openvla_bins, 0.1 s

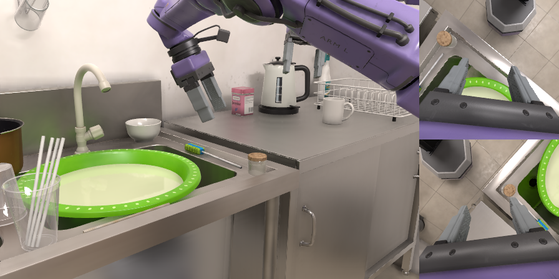R 233 -174 948, -12 99 -2, -99 -13 -10, 70. L 7 -65 818, 43 88 21, -34 37 -86, 70. Camera 725, 0 -97 -26

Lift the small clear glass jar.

125 129 131 120 140 131 190 131 132 139 125 121 117 190
